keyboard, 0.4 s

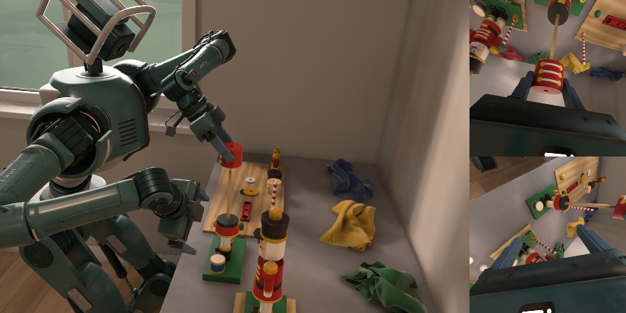R -55 523 789, 33 73 60, 18 -67 72, 110. L 11 433 980, 64 76 -7, 12 0 99, 55. Base. Camera 1501, 2 41 91, 100 -5 0

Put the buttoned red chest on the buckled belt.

L> f9 x9
